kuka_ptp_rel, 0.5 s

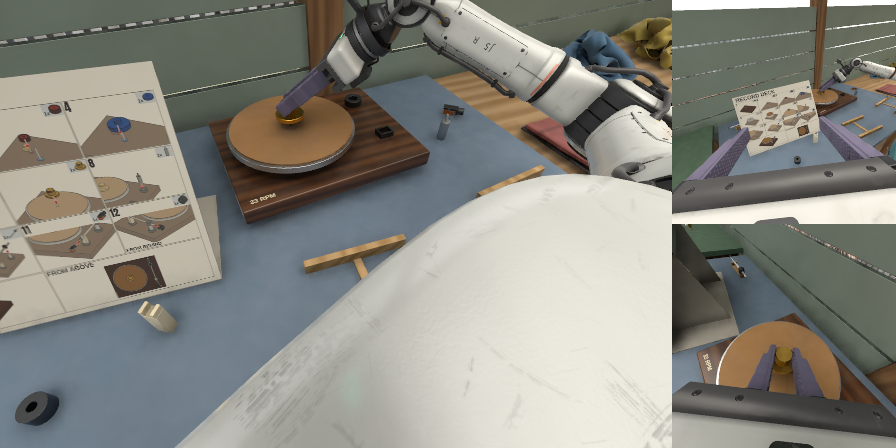R joints 34 73 -19 100 -88 61 -17, 566 -371 129, 64 40 -66, 52 -85 -1, 29. L joints 27 56 49 132 -65 98 9, 328 280 348, 65 -67 -35, -71 -70 3, 128. Torso joints 277. Base. Head -45 50. Camera 125 -55 421, 45 -45 -77, -71 -71 0

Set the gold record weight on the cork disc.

R: PTP_REL {A1 -3.50, A2 0.41, A3 -0.05, A4 0.26, A5 0.03, A6 -3.31, A7 -1.12}
R: GRIP(1.4)
